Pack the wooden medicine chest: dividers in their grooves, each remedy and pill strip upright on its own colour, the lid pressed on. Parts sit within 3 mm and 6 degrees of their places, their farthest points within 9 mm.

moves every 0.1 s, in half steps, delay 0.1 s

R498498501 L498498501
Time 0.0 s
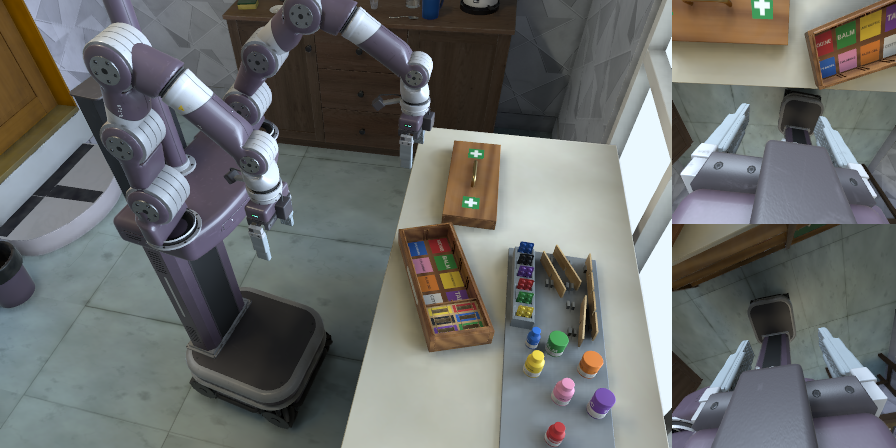C545 R455695432500600499461500408094e402595446 L533701506501600500461500408094e475611523

R498494501 L498494501
R498482501e500484500 L498482501e500484500
R498466501e502466499 L497466499e500466500
R498454501e500456500 L497452499e500456500
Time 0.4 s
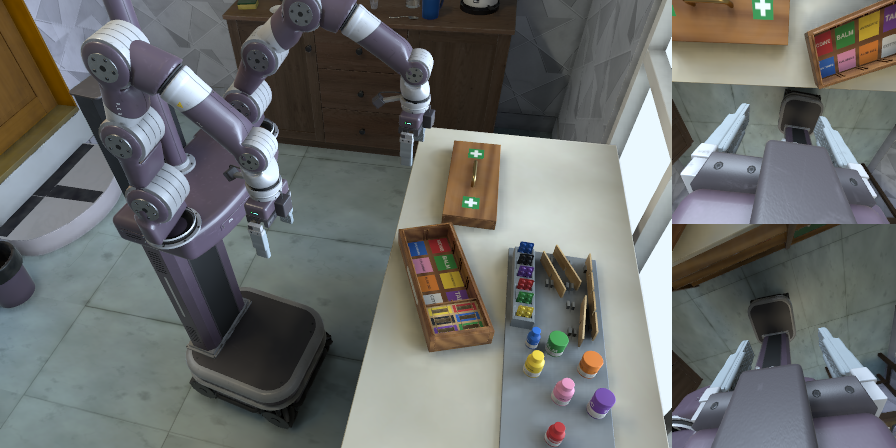C545 R455691432500600499461500408094e402591446 L533697506501600500461500408094e475607523

R497450499e496458501 L498448501e498456501
R497450499e496458501 L498450501e498458501
R498456501e498458501 L496456501e500460500
R498458501e500458500 L498458501e500460500
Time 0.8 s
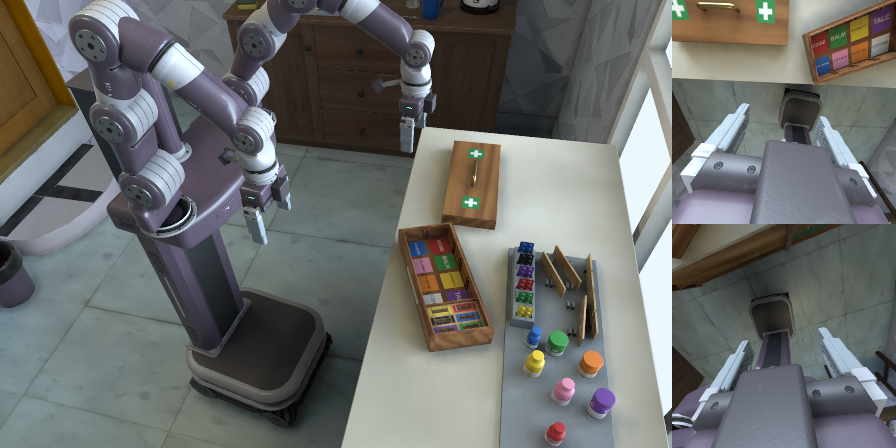C545 R455681432500600499461500408094e401582446 L533686506501600500461500408094e475597523

R498462501e502460499 L498462501e502462499
R498460501e502460499 L498460501e500460500
R498464501e504460499 L497464499e502462499
R496478501e510466498 L497476499e506470498
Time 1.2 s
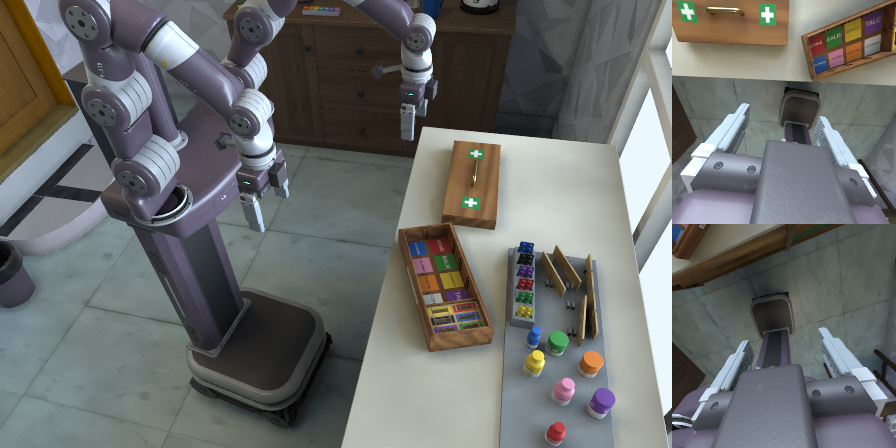C545 R455672432500600499461500408094e401573446 L533678506501600500461500408094e475589523

hold
hold
hold
R497496499
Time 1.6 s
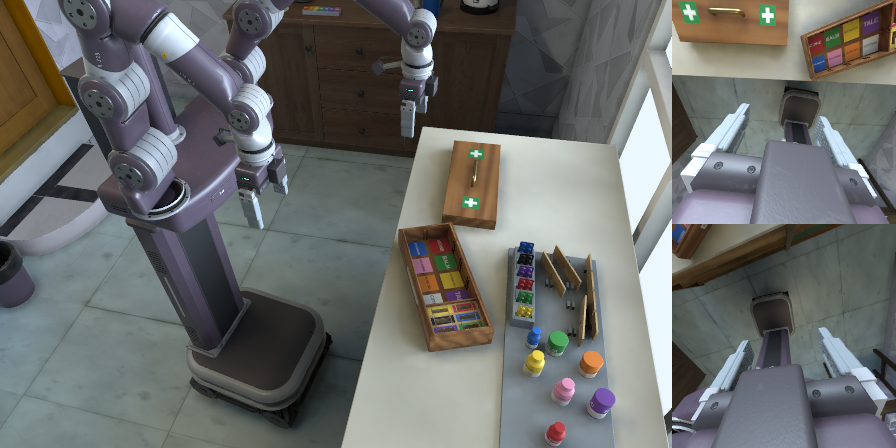C545 R455672432500600500461500408094e402571446 L533678506501600500461500408094e476587523

hold
B500499501
L498498501 B500498505
B501495511
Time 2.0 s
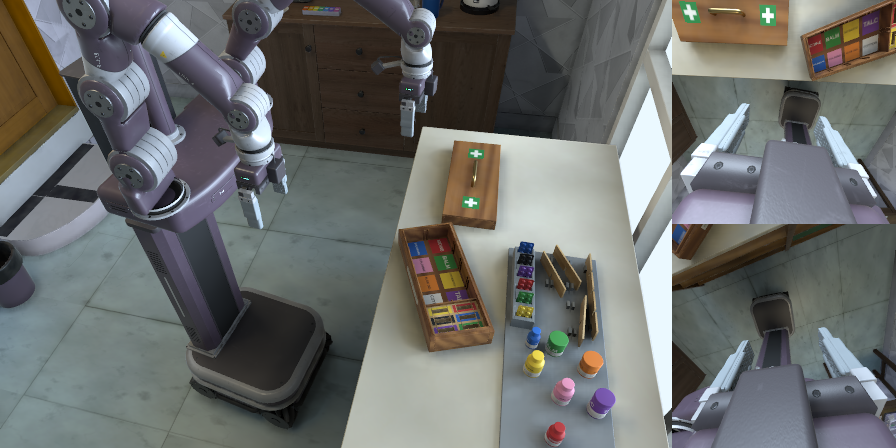C545 R455672432500600499462500408094e402571445 L533677506501600500462500407094e475587523

B501492518
B501489525
B501486530
B502483536
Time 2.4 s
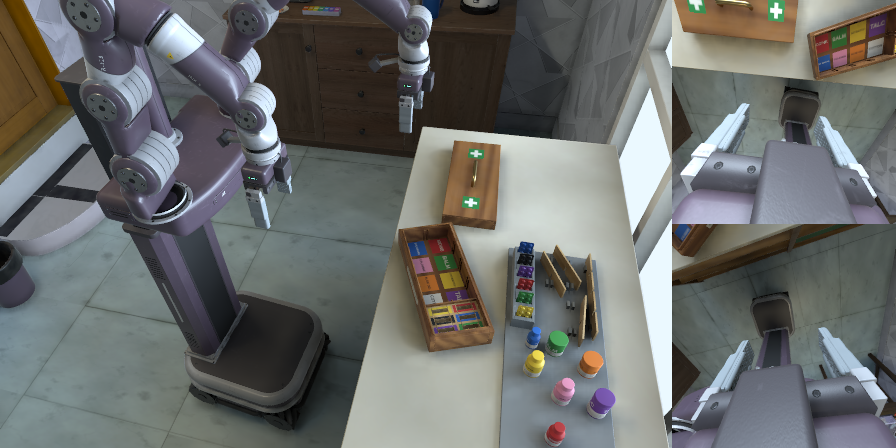C545 R458672432500600499469500405094e405571442 L531677512501600500469500405094e472587524

B503481542
B503479548
B503477552
B504474557
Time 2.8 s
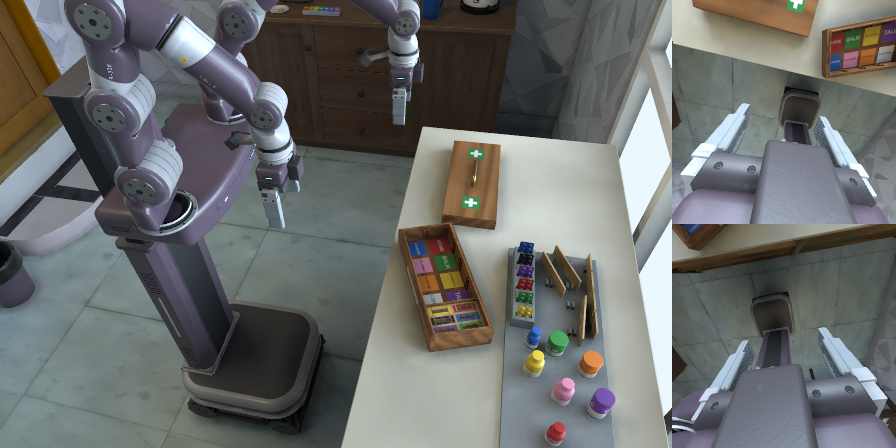C545 R465672432500600500483500402094e411571434 L526678522501600500483500402094e465587525

B504472562
B504471566
B505469570
B505467573
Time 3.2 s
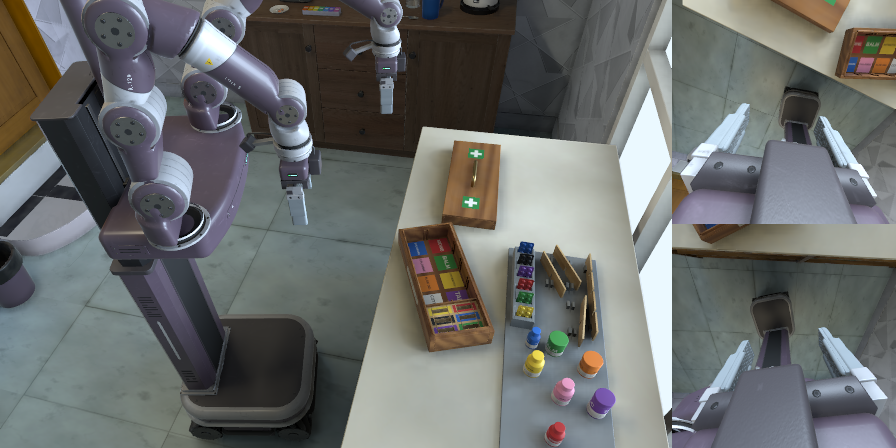C545 R474672434501600500503500400094e421571426 L515677534501600500503500400094e456587526

B505466576
B506465578
B506464580
B506463582
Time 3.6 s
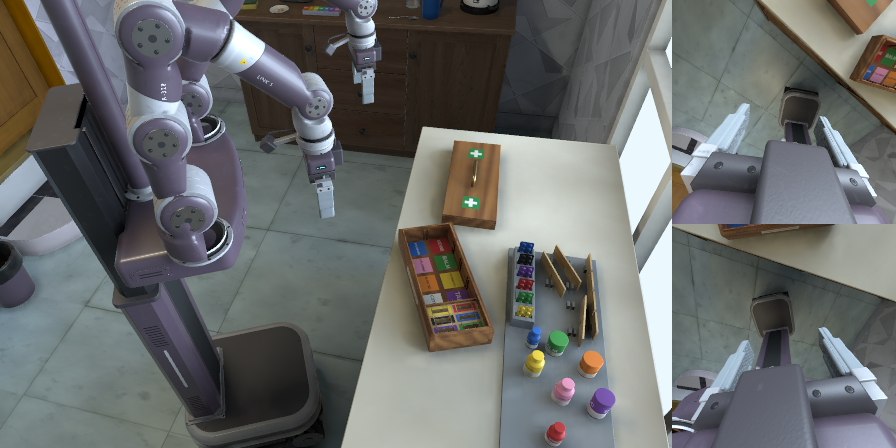C545 R484672439501600500526500404094e434571418 L500677546501600500526500404094e444587524

B506463583
B506462584
B506462584
B506463584
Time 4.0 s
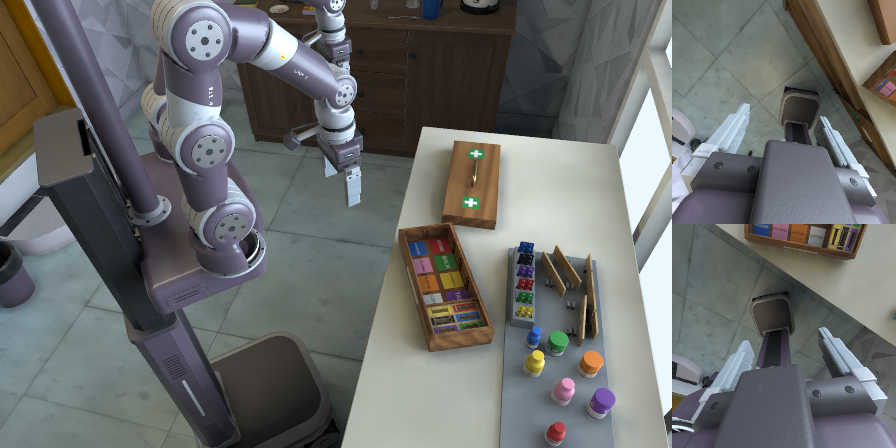C545 R493672447501600500550500414094e450571414 L481677554501600500550500414094e433587518

B506464583
B506464581
B506464579
B506465577
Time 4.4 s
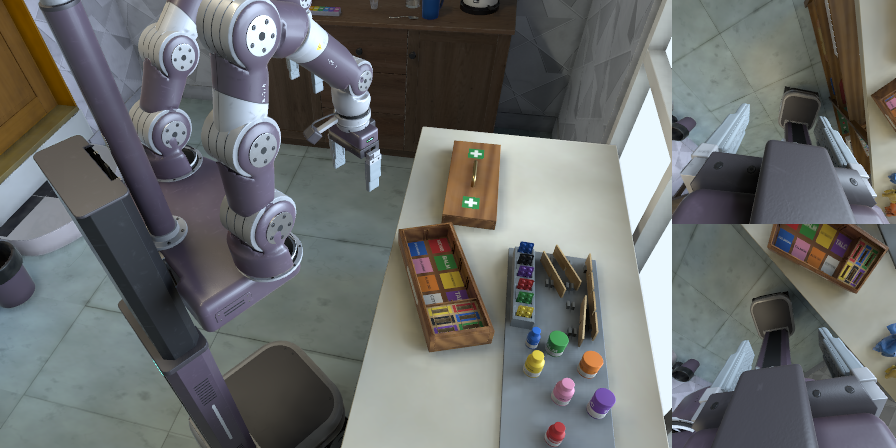C545 R500672456501600500570500429094e467571414 L462677558501600500570500429094e424587511

B505467574
B505468570
B505469568
B504472564
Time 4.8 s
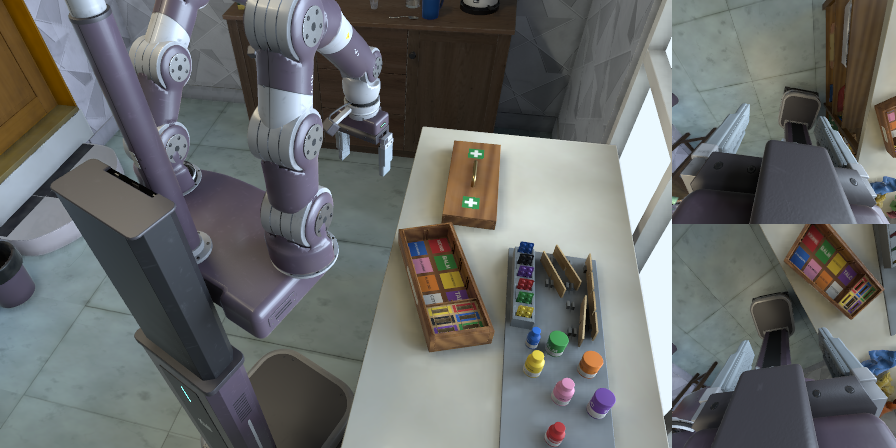C545 R504672466501600500584500446094e481571417 L444677556500600501584500446094e418587502

B504474559
B503476554
B503478549
B503480544
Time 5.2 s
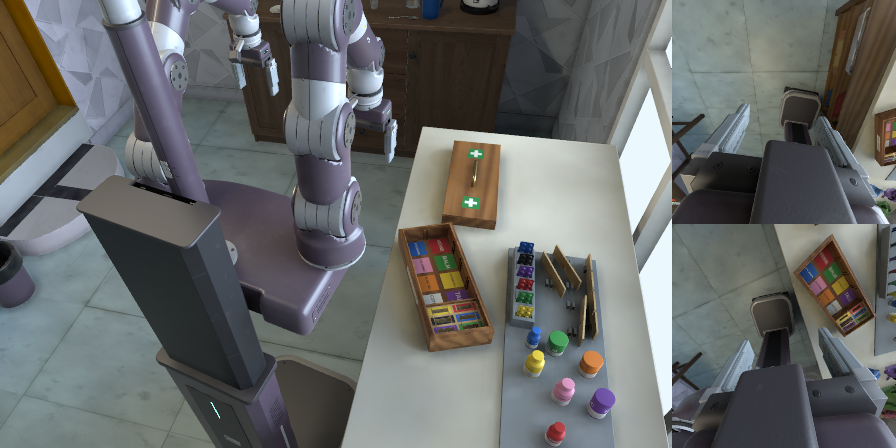C545 R505672474500600500592500461094e491571422 L431677553500600501592500461094e414587495

B502482538
B501485532
B501488527
B501491521
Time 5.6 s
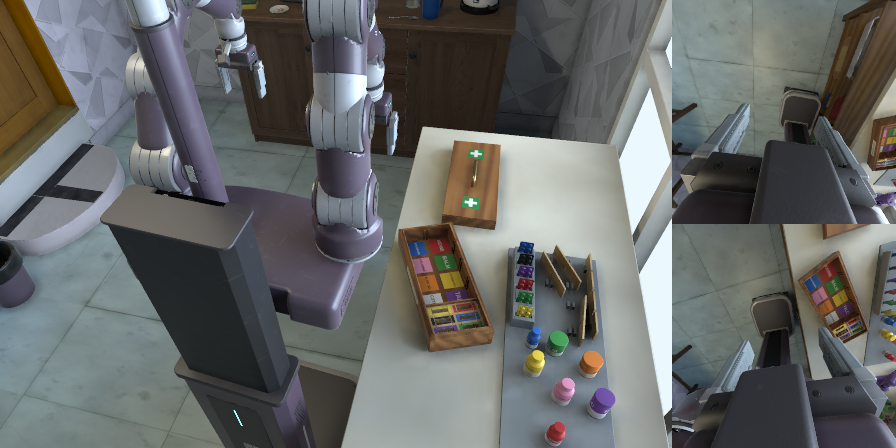C545 R506672478500600500596500471094e496571425 L424677549500600501596500471094e413587490

B501494514
B501497507
hold
hold
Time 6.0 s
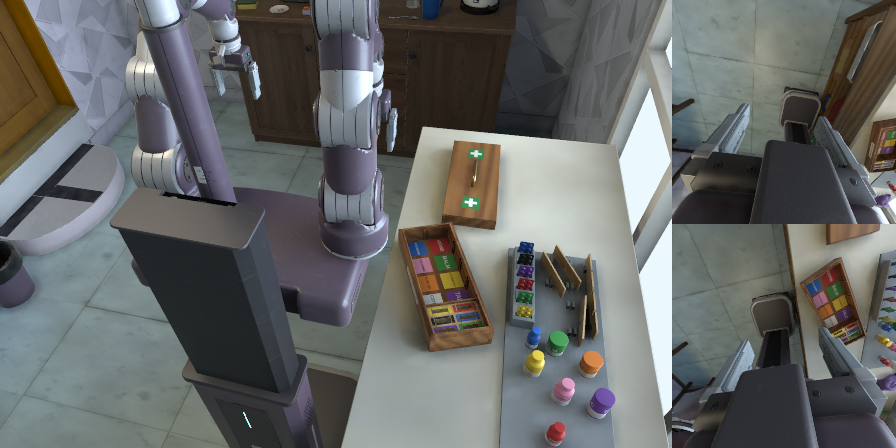C545 R506672480500600500596500473094e498571426 L422677549500600501596500473094e412587489

hold
hold
hold
hold
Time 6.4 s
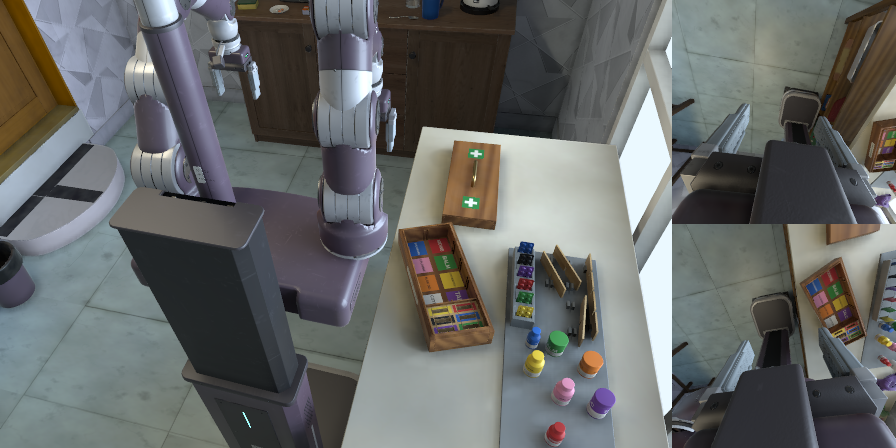C545 R505672480500600500596500473094e498571426 L422677549500600501596500473094e412587489

E495501
E476502
E447505
E415508
E386511
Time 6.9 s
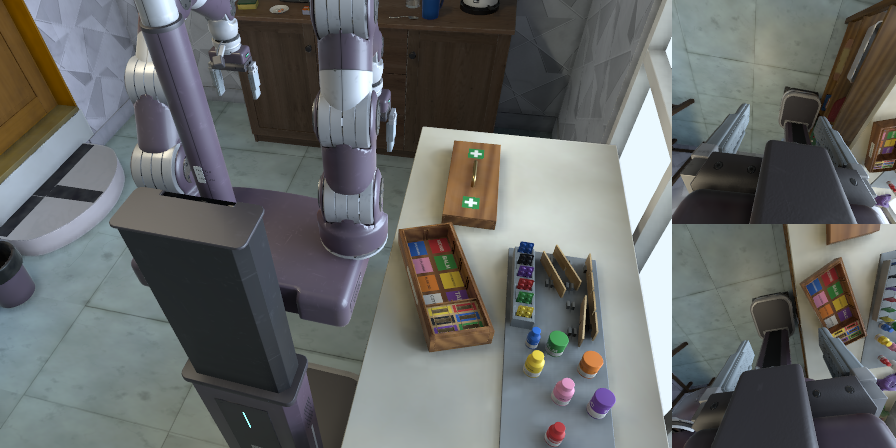C545 R505672480500600500596500473094e498571426 L422677549500600501596500473094e412587489

E363512
E350514
E348514
E357513
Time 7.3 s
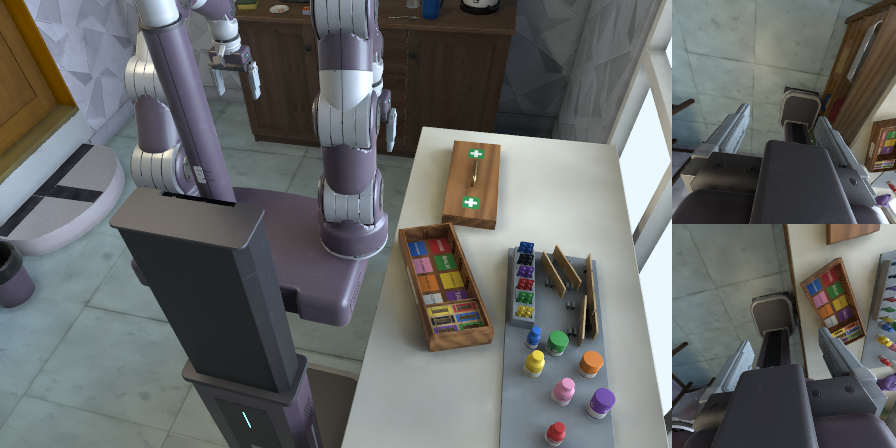C545 R505672480500600500596500473094e498571426 L422677549500600501596500473094e412587489

E375511
E402509
E436506
hold
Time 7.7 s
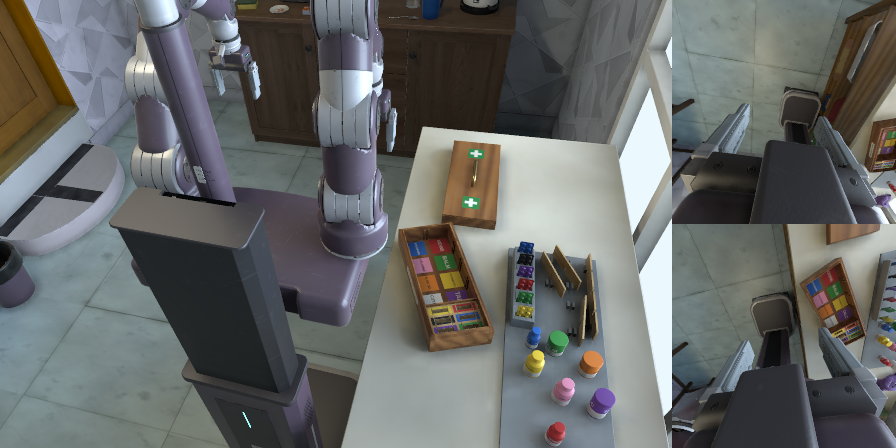C545 R505672480500600500596500473094e498571426 L422677549500600501596500473094e412587489

hold
hold
hold
hold
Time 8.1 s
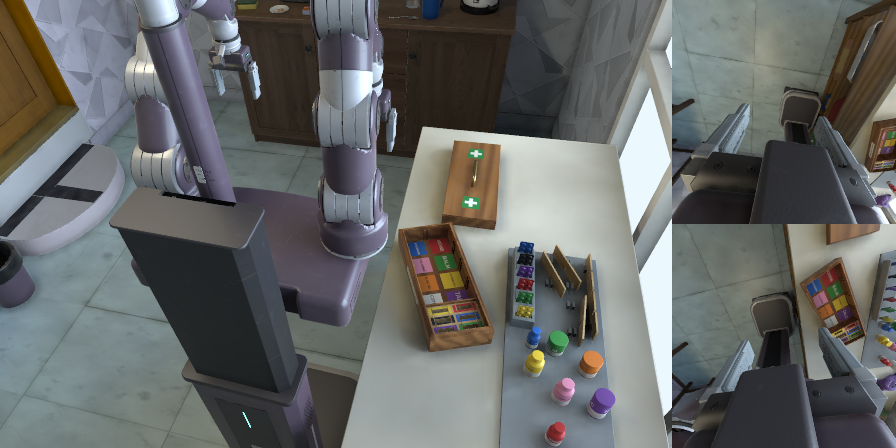C545 R505672480500600500596500473094e498571426 L422677549500600501596500473094e412587489

hold
R502500496500500500460
R518506490500500500460
R536514484500500500460
R558524476500500500465
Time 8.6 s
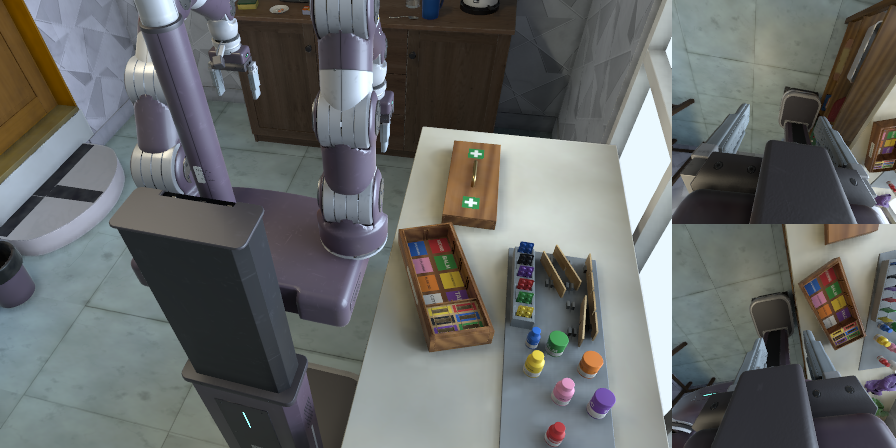C545 R509673479500600500596500473034e498571427 L422677549500600501596500473094e412587489

R574530470
R584534465
R590536463
R592538461
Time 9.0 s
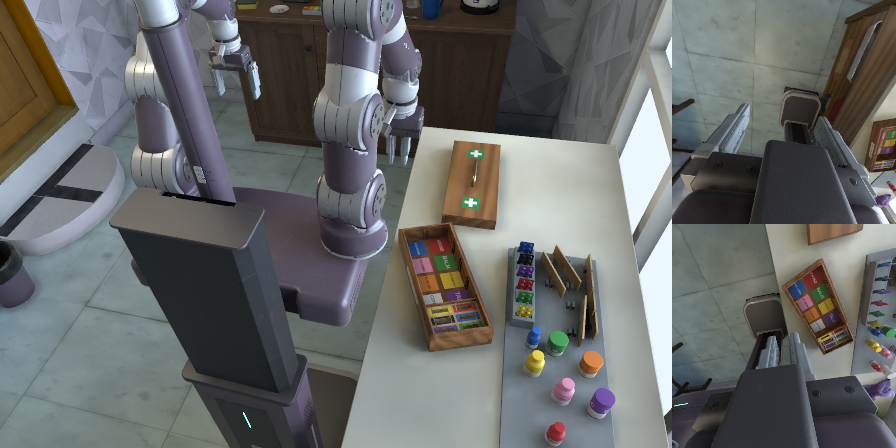C545 R527681472499600500596501473019e505572431 L422677549500600501596500473094e412587489

R592538461
R594538463
R594538463500500498500
R592538461
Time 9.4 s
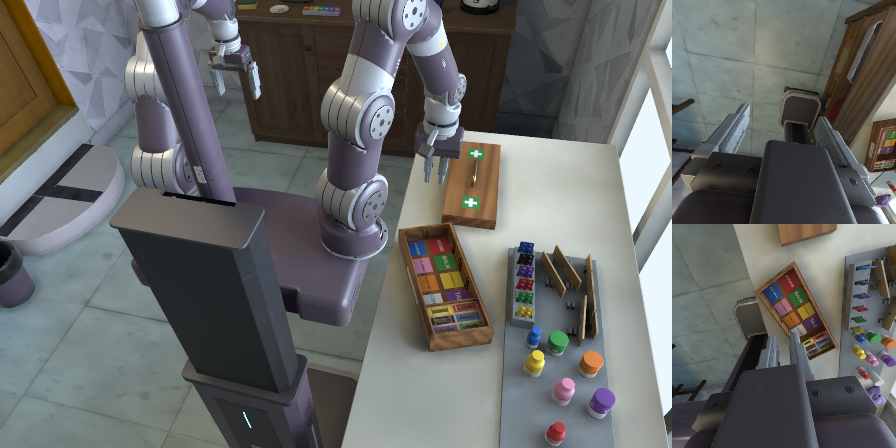C545 R548689464499600501596501473019e518576436 L422677549500600501596500473094e412587489

R592538461
R592538463
R592538463
R592538463
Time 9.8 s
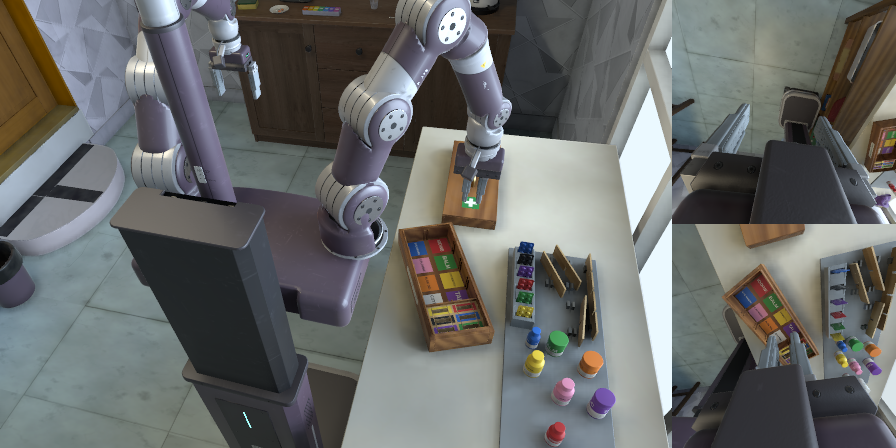C545 R568698456499600501596501473019e534584437 L422677549500600501596500473094e412587489

R592538463
R592538463
R592536463
R592536463
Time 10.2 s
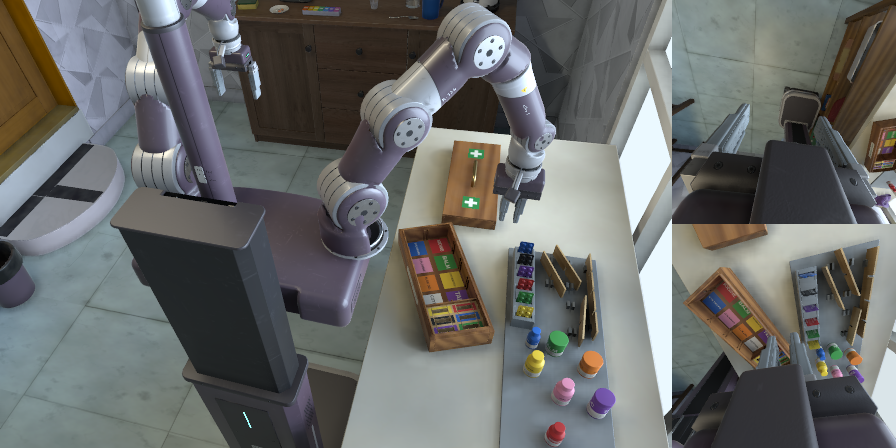C545 R588707449499600500596501473019e549594434 L422677549500600501596500473094e412587489

R592538463
R590538463500498498500
R590540465
R590544465
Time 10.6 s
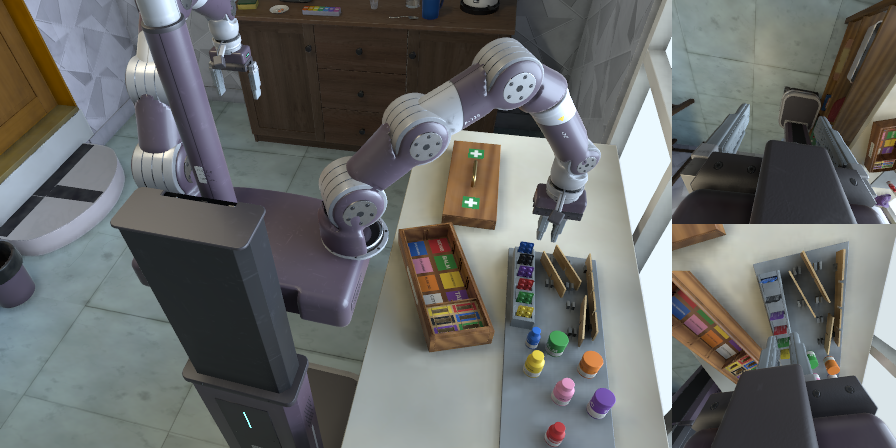C545 R608716441499600500597501474019e562608430 L422677549500600501596500473094e412587489

R588546465
R582554467
R578560469
R564564476
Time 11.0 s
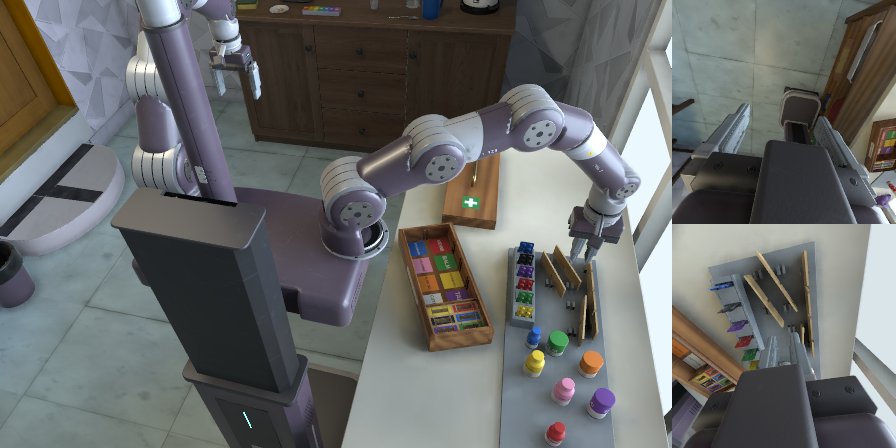C545 R627728434499600500597501474019e573629426 L422677549500600501596500473094e412587489

R544564482
R524556490
R510542496
R502524498
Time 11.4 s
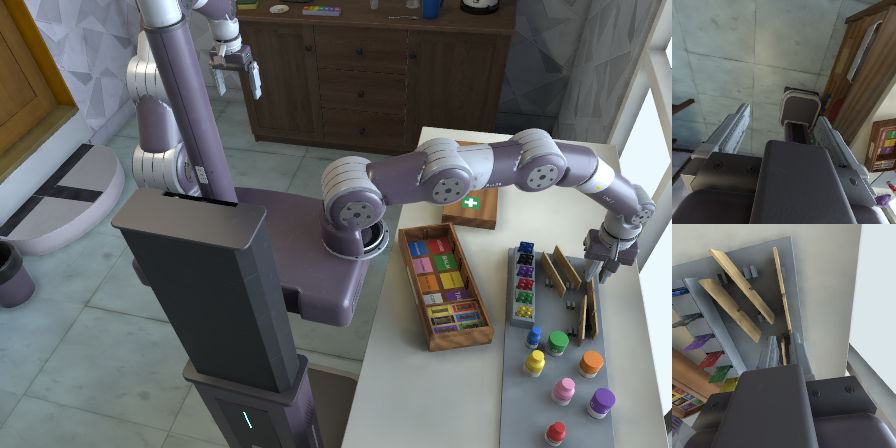C545 R634740431499600500597501474019e576645425 L422677549500600501596500473094e412587489

R498510498
hold
hold
hold
hold
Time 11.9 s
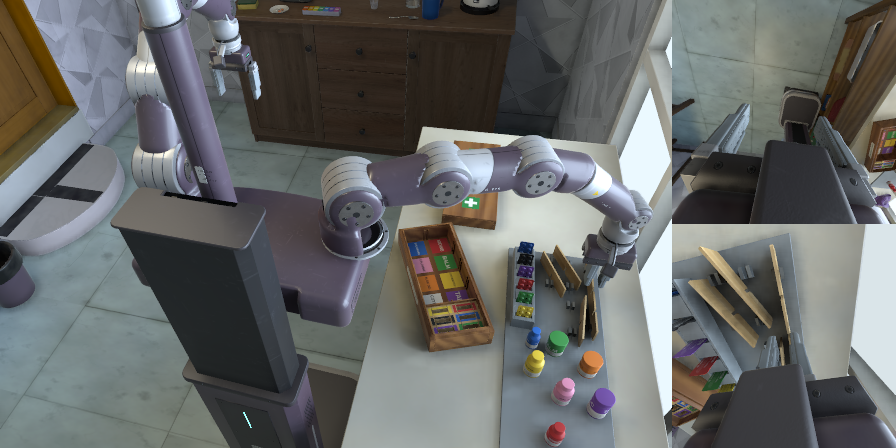C545 R634741431500600500597500474019e576647425 L422677549500600501596500473094e412587489

hold
R496494498
hold
hold
R496498500
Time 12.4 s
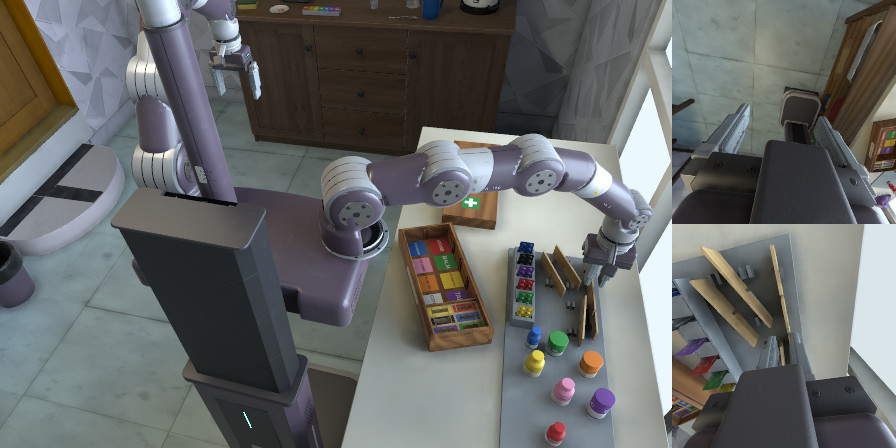C545 R633741431500600500597500474019e576646425 L422677549500600501596500473094e412587489

hold
R496498500502500500500
R498496502506500498500
R502492504512500496500
R504490508518500494500
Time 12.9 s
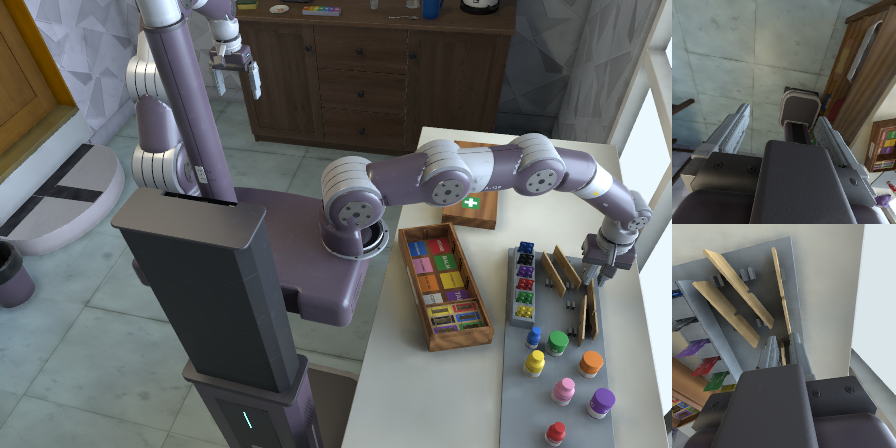C545 R634741432501600505597500474019e576645424 L422677549500600501596500473094e412587489

R504490510522500494500
R504490510522500494500
R504490510522500494500
R504490510520500494500
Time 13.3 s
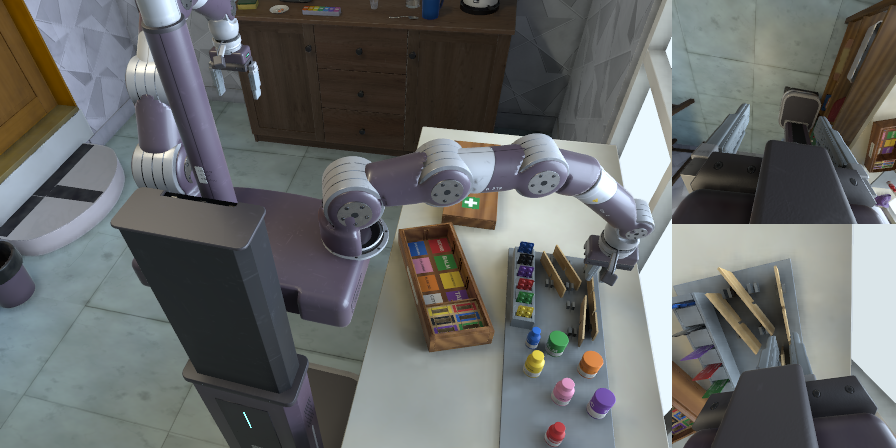C545 R635739435506598521597500474019e576642420 L422677549500600501596500473094e412587489

R504492508520498494500
R504492508520498496500
R504494508518500496500
R502504508514500496500
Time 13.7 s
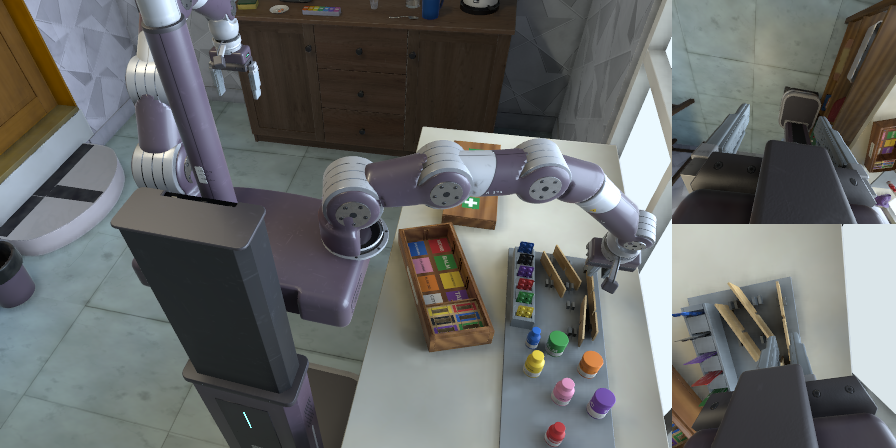C545 R637738437509594534597500475019e576643416 L422677549500600501596500473094e412587489

R500512506508500498500
R500510502
R500504500
hold
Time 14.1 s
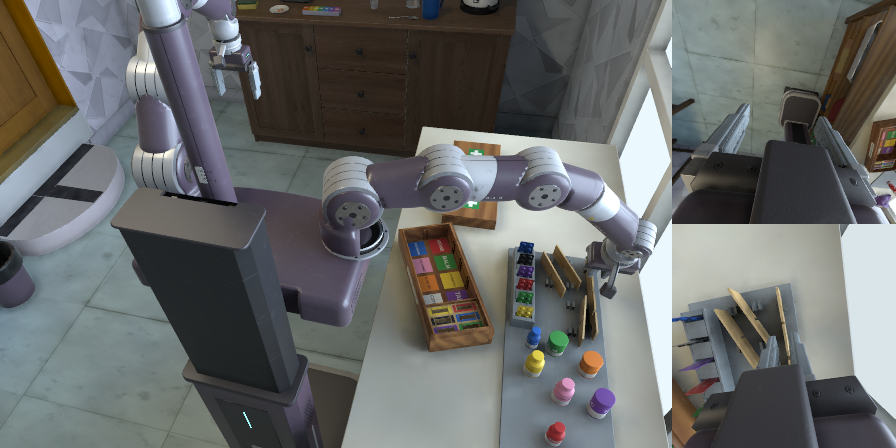C545 R637740438509592537597500475019e576646416 L422677549500600501596500473094e412587489

hold
hold
R496516498
R496534496
R498536496
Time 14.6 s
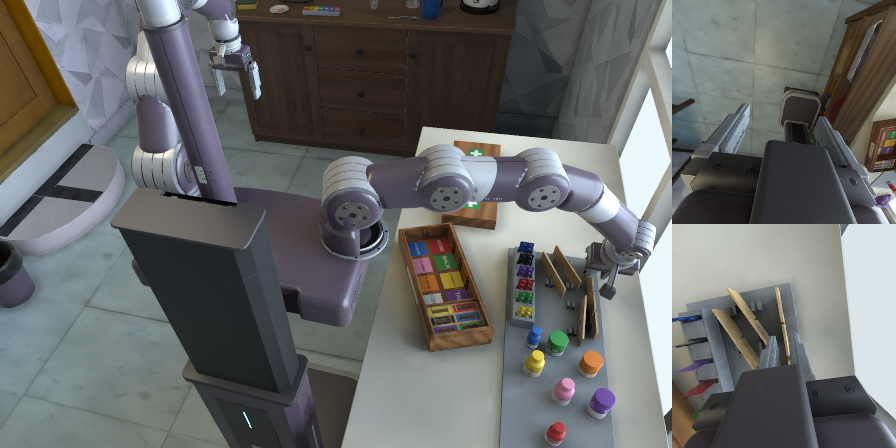C545 R637743438509592537597500475019e576650416 L422677549500600501596500473094e412587489

R498530498
R498524500
R498516500
R498508498
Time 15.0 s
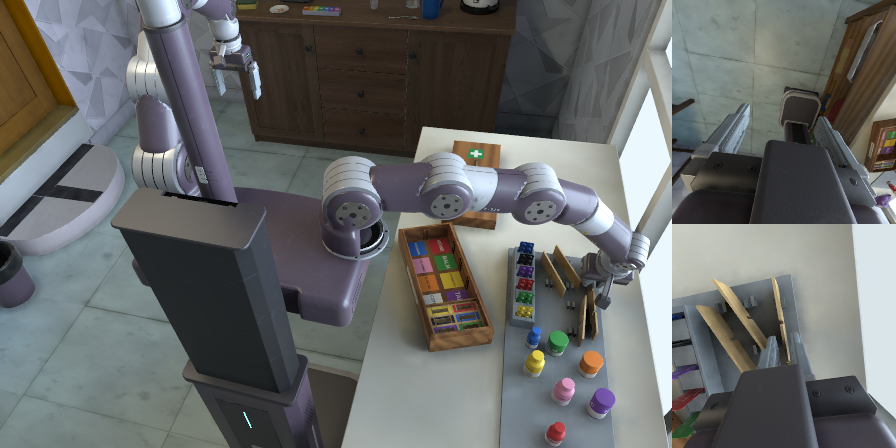C545 R637750437509592537597500475019e576655416 L422677549500600501596500473094e412587489

hold
hold
hold
R496498500502500500481
hold
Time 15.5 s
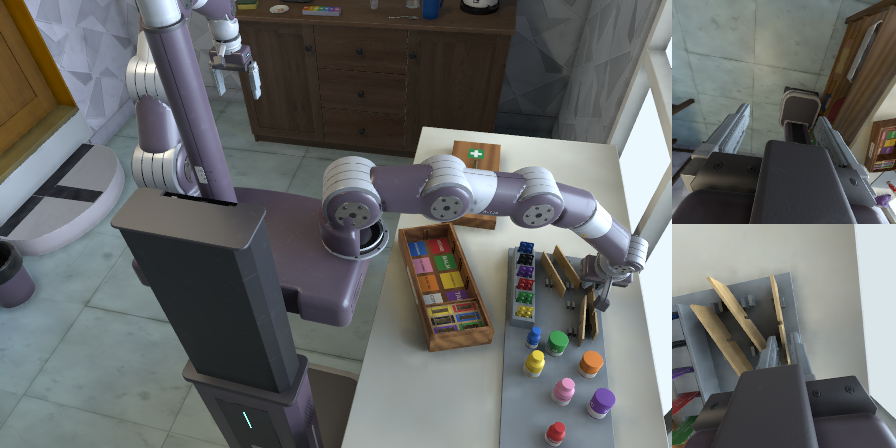C545 R637751437509592538597500475019e576657415 L422677549500600501596500473094e412587489

R498496498
hold
R498486498
R498468500
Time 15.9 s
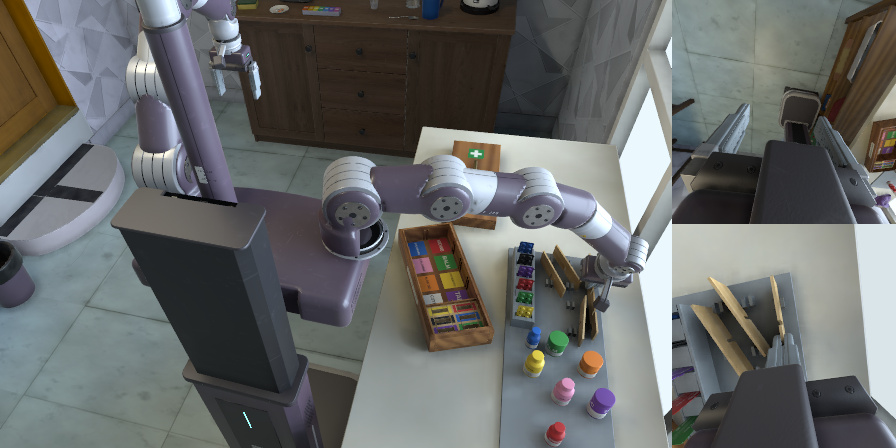C545 R637751437509592538597501475003e576656415 L422677549500600501596500473094e412587489

R496450504500504498500
R488438510500508500500
R482436520500518500500
R472446534500528502500
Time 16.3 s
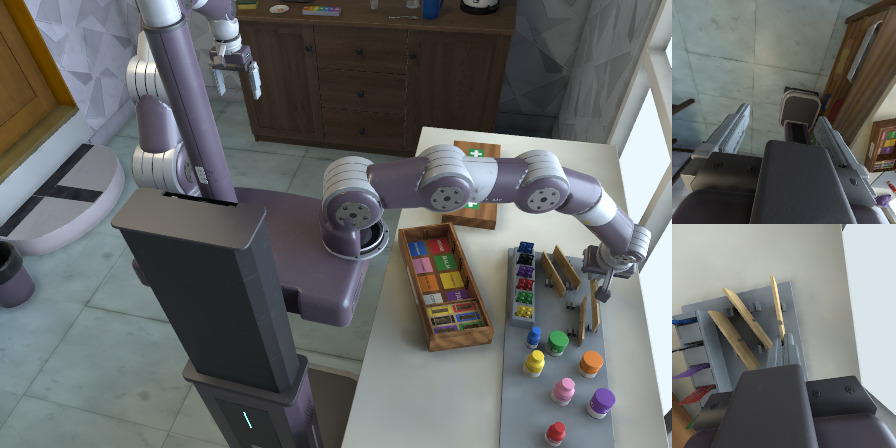C545 R636740439512592538595500470003e575640417 L422677549500600501596500473094e412587489

R466458540500534502500
R464468538500536500500
R464476536500538500500
R464482534500538502500
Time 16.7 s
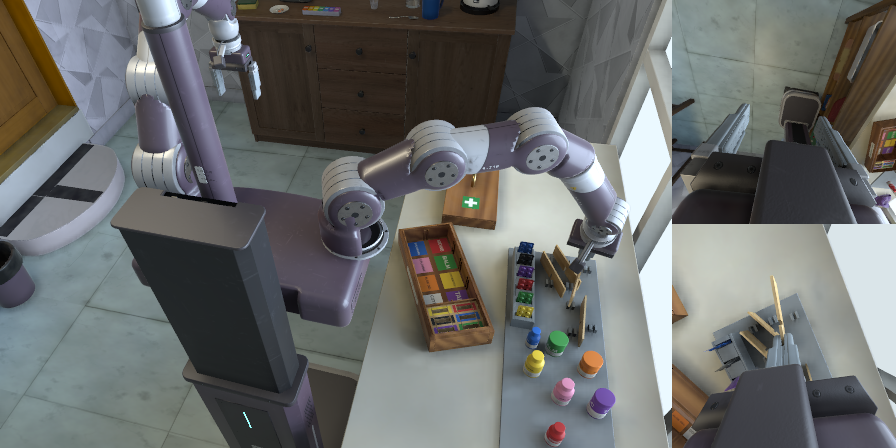C545 R629732448522592533584500446003e570626424 L422677549500600501596500473094e412587489

R464486532500536502500
R462488530498536500500
R462490526498536500500
R462492524500536500500
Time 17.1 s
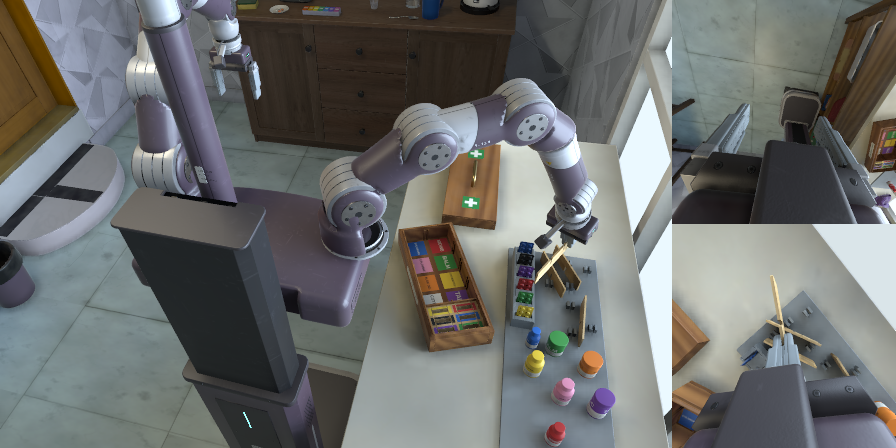C545 R622729455530592525566500424003e565619432 L422677549500600501596500473094e412587489

R460494522500538500500
R458494518500538502500
R460496516500536500500
R458498514500536500500
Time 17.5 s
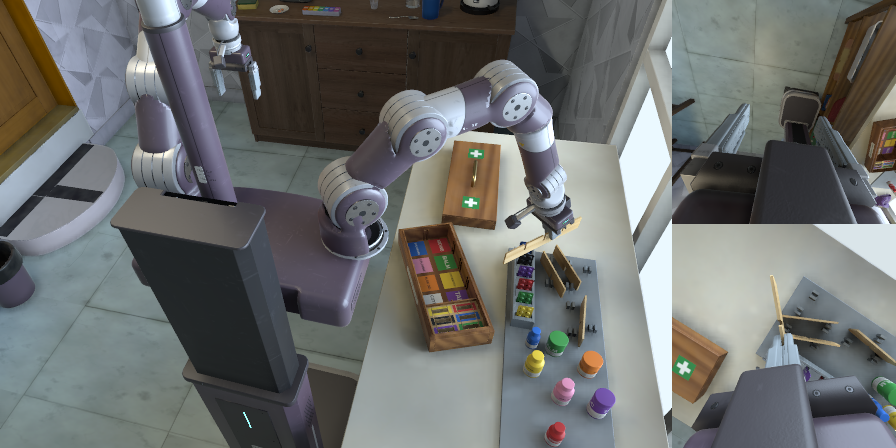C545 R615729460535592517544500410003e561616438 L422677549500600501596500473094e412587489

R458498512500536500500
R458498510498536500500
R458498510498538500500e470496528 Le498500502
R456498508500538500500
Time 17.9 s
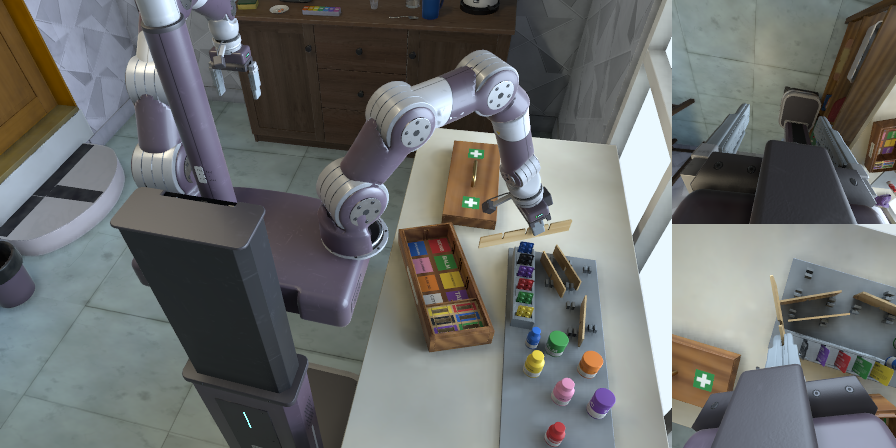C545 R605728463539592505514500401003e552615446 L422677549500600501596500473094e412587489

R456498504500536500500
R456498500500536500500
R456498500500538500500
R454498498500538500500
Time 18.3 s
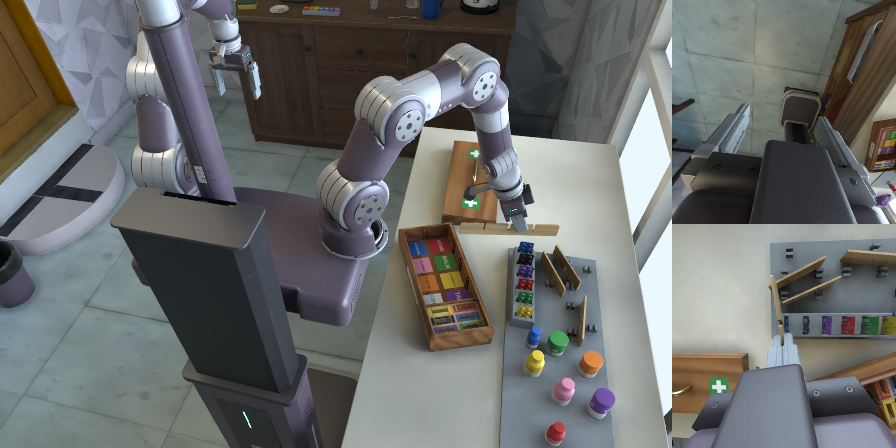C545 R596728465539592494485500401003e546614451 L422677549500600501596500473094e412587489

R454498496500536500500
R454498492500536500500
R454498490498538500500
R452498490498538500500
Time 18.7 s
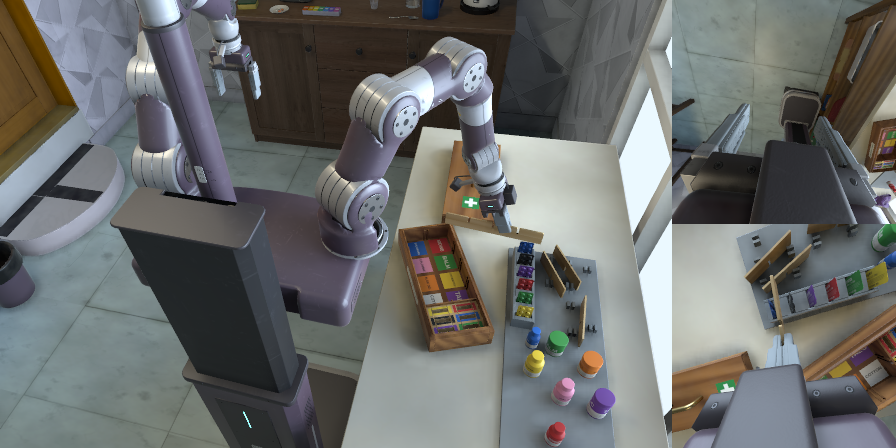C545 R586728464536592484458500409003e542613455 L422677549500600501596500473094e412587489

R452500488500536500500
R452500484500536500500
R452498482500538502500
R450500482500538502500
